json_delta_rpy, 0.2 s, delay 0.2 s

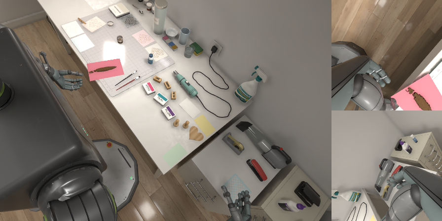R 491 -541 960, 64 75 -20, 63 -65 -43, 114, tips 18 -13 147, 25 124 148, 5 125 149, -15 125 145, -33 123 122. L 248 457 789, 89 -31 -34, 32 -12 94, 40, tips 18 -27 148, 25 -85 149, 5 -85 149, -15 -85 145, -33 -88 130. Camera 172 -311 1752, 35 27 -90, 78 -61 12

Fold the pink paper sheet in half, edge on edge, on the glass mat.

{"left": {"position": {"x": 17.1, "y": -4.7, "z": -3.9}}}
